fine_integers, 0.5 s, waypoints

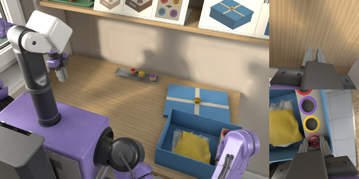R 249 -556 87, 31 0 -95, 0 -100 0, 34. L 439 257 112, 1 -9 -100, -100 0 -1, 16. Base. Camera -329 -423 841, 72 28 -64, 37 -93 1
24862,-55552,8742,31013,-52,4924,3440,43851,25657,11236,21812,-21768,1030,1600,0,0,0

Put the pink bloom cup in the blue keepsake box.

24857,-55557,9350,31011,-48,4924,2440,43844,25674,11219,21811,-21767,1032,1600,-9,0,-5
